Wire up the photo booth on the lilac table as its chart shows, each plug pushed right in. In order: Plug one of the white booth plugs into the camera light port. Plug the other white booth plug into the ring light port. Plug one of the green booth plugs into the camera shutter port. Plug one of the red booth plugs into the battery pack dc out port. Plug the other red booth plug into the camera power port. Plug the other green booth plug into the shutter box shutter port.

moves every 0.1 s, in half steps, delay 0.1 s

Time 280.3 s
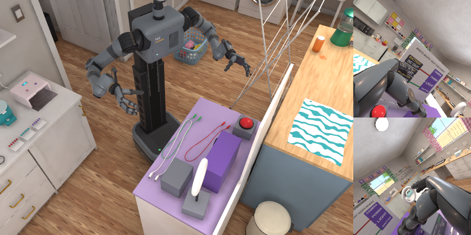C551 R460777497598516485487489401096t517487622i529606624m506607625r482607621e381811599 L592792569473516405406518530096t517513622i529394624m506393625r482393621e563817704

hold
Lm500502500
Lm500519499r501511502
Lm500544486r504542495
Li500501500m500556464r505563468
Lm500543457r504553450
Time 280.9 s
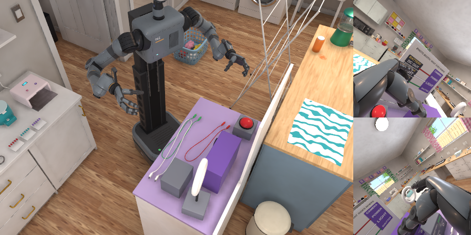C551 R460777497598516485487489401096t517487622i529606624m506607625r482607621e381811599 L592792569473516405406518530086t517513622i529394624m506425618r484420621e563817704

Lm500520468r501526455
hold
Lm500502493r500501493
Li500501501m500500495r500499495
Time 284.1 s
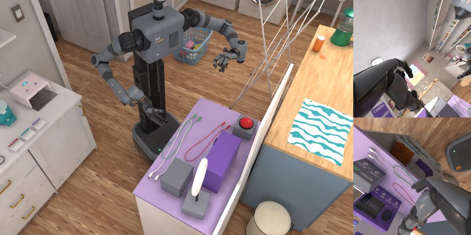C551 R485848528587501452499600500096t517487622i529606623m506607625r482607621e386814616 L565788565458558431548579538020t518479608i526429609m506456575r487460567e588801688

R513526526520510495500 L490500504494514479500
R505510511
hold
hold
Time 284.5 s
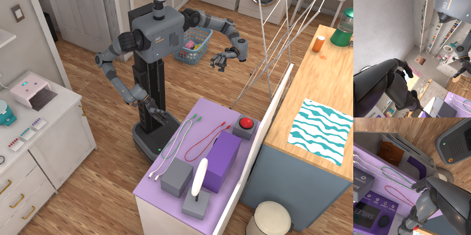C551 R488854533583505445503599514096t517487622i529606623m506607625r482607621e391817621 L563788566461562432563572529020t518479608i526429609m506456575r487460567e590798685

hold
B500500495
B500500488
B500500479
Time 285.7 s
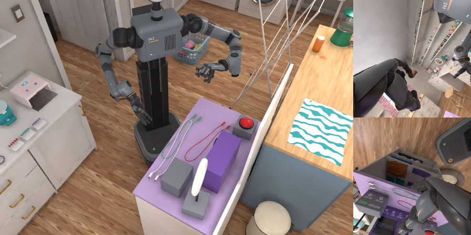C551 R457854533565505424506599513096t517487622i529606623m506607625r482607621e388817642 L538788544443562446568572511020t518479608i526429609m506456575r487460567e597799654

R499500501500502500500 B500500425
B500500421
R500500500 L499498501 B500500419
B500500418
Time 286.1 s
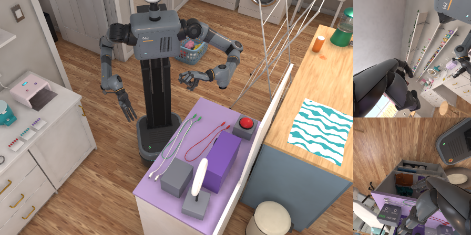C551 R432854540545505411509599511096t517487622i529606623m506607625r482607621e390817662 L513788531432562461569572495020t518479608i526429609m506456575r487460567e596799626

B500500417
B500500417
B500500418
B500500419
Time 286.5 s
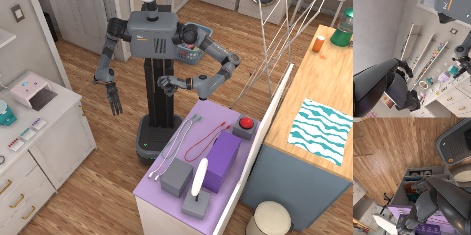C551 R407854553522506403511599508096t517487622i529606623m506607625r482607621e397817682 L484788525424562479565572478020t518479608i526429609m506456575r487460567e588799596

B500500422
B500500425
B500500429
B500500433
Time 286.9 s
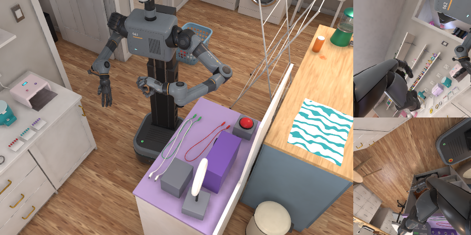C551 R388854571498505400513599505096t517487622i529606623m506607625r482607621e408817699 L456788526421562497558572463020t518479608i526429609m506456575r487460567e573799570

B500500439
B500500445
B500500451
B500500458
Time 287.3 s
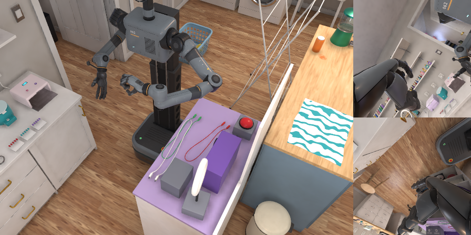C551 R376854588480505402514599503096t517487622i529606623m506607625r482607621e420817710 L435788531422562512551572453020t518479608i526429609m506456575r487460567e558799552

R501500499 L503500500 B500500465
B500500473
B500500480
L501500499 B500500488
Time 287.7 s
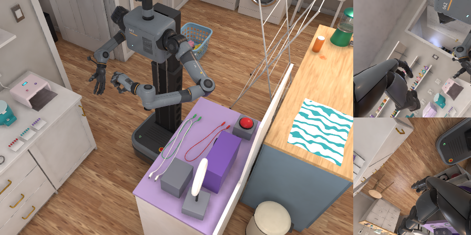C551 R372854597471505404514599502096t517487622i529606623m506607625r482607621e428817716 L425788535424562519546572448020t518479608i526429609m506456575r487460567e547798543

R501500499500498500500
L501500499 B505500500
B514500501
B523500501
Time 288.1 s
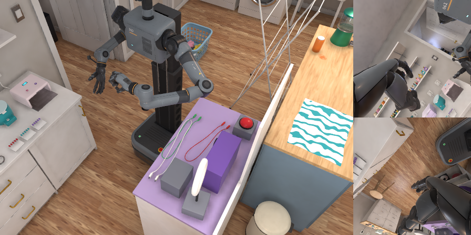C551 R370854599470505405514599501096t517487622i529606623m506607625r482607621e428817716 L422788535424562520545572447020t518479608i526429609m506456575r487460567e544798541

B532500501
B540500501
B547500501
B554500500
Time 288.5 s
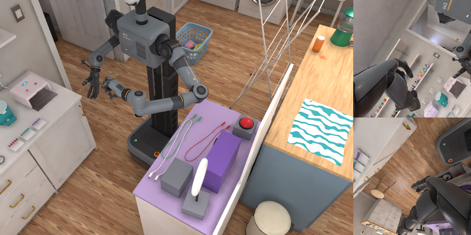C551 R363854588470505405514599501096t517487622i529606623m506607625r482607621e420817705 L414788525424562520545572447020t518479608i526429609m506456575r487460567e537798530

B559500500
R497500497 B563500500
B566500501
B568500501
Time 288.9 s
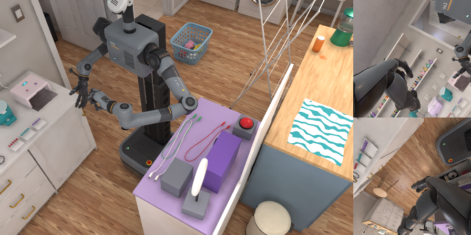C551 R345854564470505405514599501096t517487622i529606623m506607625r482607621e405817685 L397788501424562520545572447020t518479608i526429609m506456575r487460567e522798510

B569500500
B568500500
B566500500
B562500500
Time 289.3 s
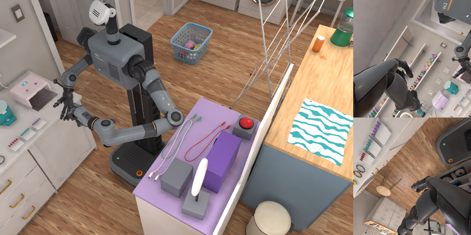C551 R327854539470506405514599501096t517487622i529606623m506607625r482607621e387817660 L379788476424562520545572448020t518479608i526429609m506456575r487460567e504798486

B558500500
B553500501
B546500501
B538500500
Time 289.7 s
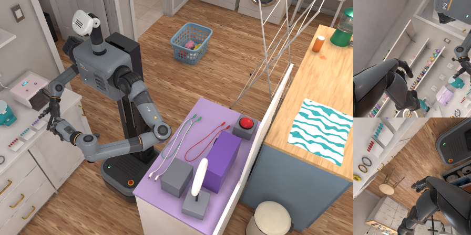C551 R314854521470506405514599502096t517487622i529606623m506607625r482607621e372817639 L366788458424562520545572448020t518479608i526429609m506456575r487460567e488798465

B531500500
B522500500
B513500500
B505500501
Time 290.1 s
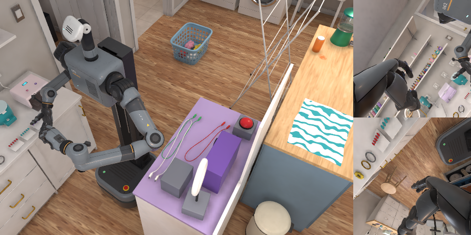C551 R305854509471506405514599502096t517487622i529606623m506607625r482607621e363817628 L357788446424562520545572448020t518479608i526429609m506456575r487460567e480798454

B500500505
B499500511
B499500519
B500500526
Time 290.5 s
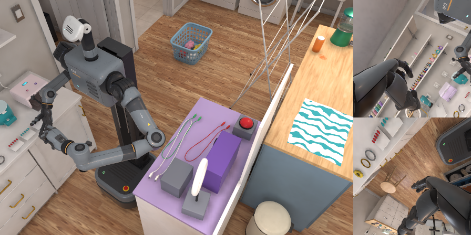C551 R306854508472505404514599502096t517487622i529606623m506607625r482607621e362817626 L360788446424562518546572448020t518479608i526429609m506456575r487460567e481798454

B500500533
R500500497 L501500499 B500500540
L503500500500498500500 B500500546
B500500551
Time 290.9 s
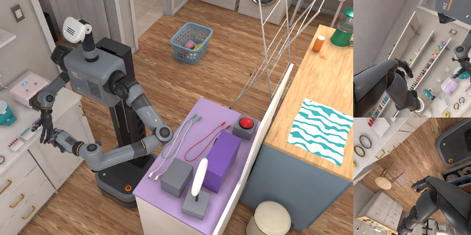C551 R312854496483506402514599503096t517487622i529606623m506607625r482607621e355817622 L371788441422562510552572454020t518479608i526429609m506456575r487460567e490798461

R503500500 B500500556
B500500561
L501500499 B500500566
B500500570
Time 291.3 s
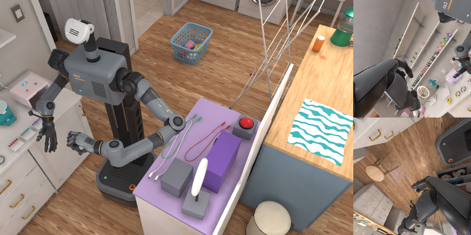C551 R324854480501505400513599506096t517487622i529606623m506607625r482607621e344817612 L392788436422562496559572464020t518479608i526429609m506456575r487460567e505798477

B500500574
B500500577
B500500580
B500500581
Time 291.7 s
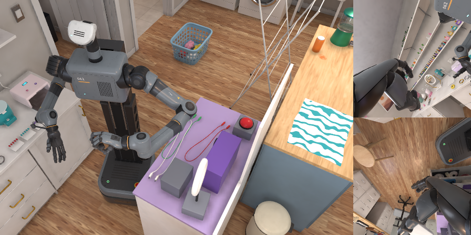C551 R343854463523505403511599508096t517487622i529606623m506607625r482607621e333817596 L420788436425562478566572479020t518479608i526429609m506456575r487460567e520798501

B500500583
B500500584
B500500585
B500500584
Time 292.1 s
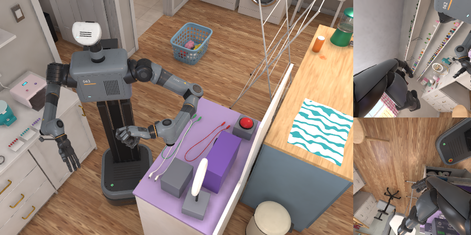C551 R364854451544506410509599511096t517487622i529606623m506607625r482607621e325817576 L445788441431562462569572493020t518479608i526429609m506456575r487460567e530798530

B500500583
R500500500 B500500581
B500500578
B500500575
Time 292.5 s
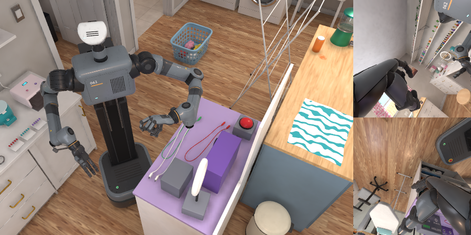C551 R395854443567505426506599513096t517487622i529606623m506607625r482607621e322817555 L475788456445562444568572513020t518479608i526429609m506456575r487460567e532798562

B500500572
B500500568
B500500564
B500500559
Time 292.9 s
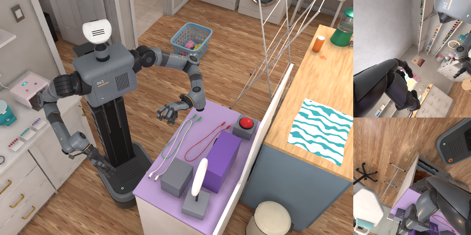C551 R416854443580506440503599514096t517487622i529606623m506607625r482607621e324817536 L493788471456562435564572526020t518479608i526429609m506456575r487460567e527798589

B500500553
B500500547
B500500541
L499500499 B500500535
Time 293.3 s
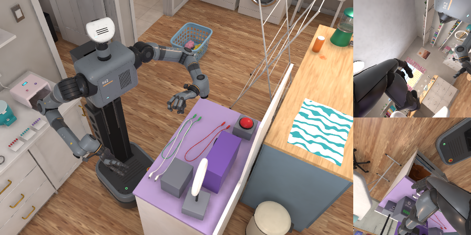C551 R436854446590506456501599514096t517487622i529606623m506607625r482607621e328817523 L506788488469562428558572537020t518479608i526429609m506456575r487460567e519798608

R497500500 B500500528
L499500499 B500500522
B500500515
R499500499 L497500497 B500500507
